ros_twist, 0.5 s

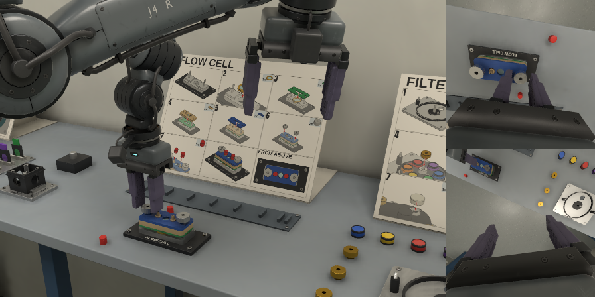R 398 -149 321, -6 21 -98, 97 -22 -10, 94. L 241 146 65, 0 0 -100, -67 75 0, 34. Base. Camera 124 -771 521, 26 90 -36, 96 -29 -3

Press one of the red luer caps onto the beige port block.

right_twist: {linear: {x: 0.000, y: 0.000, z: 0.000}, angular: {x: 0.00, y: 0.00, z: 0.00}}
right_gripper: {position: 0.094}
left_twist: {linear: {x: 0.069, y: 0.090, z: 0.004}, angular: {x: 0.00, y: 0.00, z: 1.10}}
left_gripper: {position: 0.031}
cmd_vel: {linear: {x: 0.000, y: 0.000}, angular: {z: 0.000}}
